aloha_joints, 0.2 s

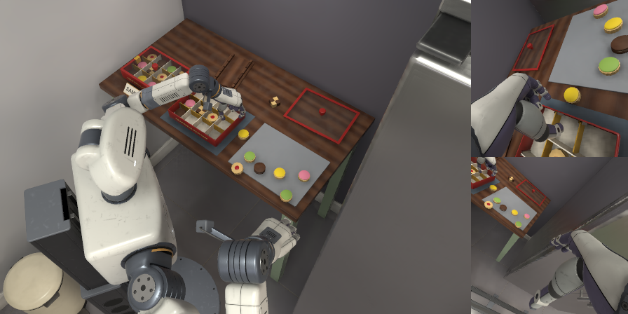R joints 113 75 -56 132 -64 93 -148, 321 -230 400, 0 0 -100, 82 57 0, 96, tips 15 -12 123, 21 106 124, 4 106 125, -13 107 122, -28 104 102. L joints -7 53 18 122 58 -78 4, 450 395 84, 0 0 -100, -98 22 0, 31, tips 15 -15 125, 15 -79 125, 7 -43 74, -10 -40 66, -22 -39 59. Torso joints 706. Base. Camera 166 -507 1238, 17 52 -83, 94 -33 -1
[-0.121, 0.919, 0.308, 2.122, 1.008, -1.364, 0.062, 0.33, 0.015, -0.015, 0.125, 0.015, -0.079, 0.125, 0.007, -0.043, 0.074, -0.010, -0.040, 0.066, -0.022, -0.039, 0.059, 1.972, 1.308, -0.974, 2.306, -1.112, 1.619, -2.579, 1.00, 0.015, -0.012, 0.123, 0.021, 0.106, 0.124, 0.004, 0.106, 0.125, -0.013, 0.107, 0.122, -0.028, 0.104, 0.102, 0.706, 0.000, 0.000, 0.000]

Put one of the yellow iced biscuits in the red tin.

[-0.002, 0.874, 0.124, 2.097, 0.907, -1.336, 0.117, 0.32, 0.015, -0.014, 0.125, 0.015, -0.079, 0.125, 0.007, -0.043, 0.074, -0.010, -0.040, 0.066, -0.021, -0.039, 0.058, 1.973, 1.308, -0.974, 2.305, -1.111, 1.620, -2.578, 1.00, 0.015, -0.012, 0.123, 0.021, 0.106, 0.124, 0.004, 0.106, 0.125, -0.013, 0.107, 0.122, -0.028, 0.104, 0.102, 0.706, 0.000, 0.000, 0.000]
